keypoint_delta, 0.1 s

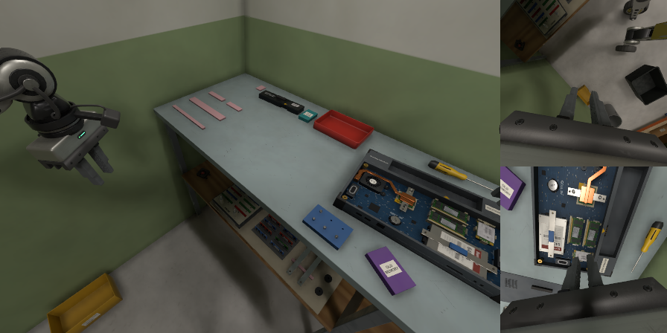R 492 331 231, 0 100 0, 29 0 96, 13. L -318 331 293, 1 100 1, -12 1 -99, 24. Base. Camera 1308, 0 73 69, 100 0 0

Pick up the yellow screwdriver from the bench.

L499499498500500500500500500 B520499474
